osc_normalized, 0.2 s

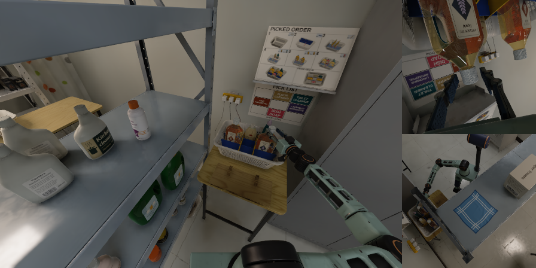R 697 -314 973, 99 9 -13, -9 100 0, 58. Base. Head 0 40. Camera 5 135 1537, 76 0 -65, 0 -100 0

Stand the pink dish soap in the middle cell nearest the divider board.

[-0.157, 0.011, 0.163, 0.000, 0.000, 0.005, 0.16, 0.000, 0.000, 0.000, 0.000, 0.000]
